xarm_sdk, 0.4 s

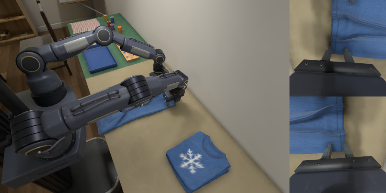R 662 -78 797, 0 15 -99, 100 -1 0, 37. L 662 63 798, 1 -15 -99, -100 1 -1, 38. Base. Camera 270 -571 1559, 27 60 -75, 90 -43 -2
right.set_servo_cartesian([661.5, -78.3, 797.2, -180.0, -8.4, 89.6])
right.set_gripper_position(287)
left.set_servo_cartesian([661.7, 63.1, 797.6, -179.6, -8.7, -90.4])
left.set_gripper_position(293)
base.move(0.0, 0.0, 0.0)

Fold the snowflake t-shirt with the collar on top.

right.set_servo_cartesian([658.9, -77.4, 793.0, -179.6, -8.7, 90.1])
right.set_gripper_position(209)
left.set_servo_cartesian([658.3, 62.8, 793.6, -179.7, -8.7, -90.4])
left.set_gripper_position(216)
base.move(0.1, 0.2, 0.0)
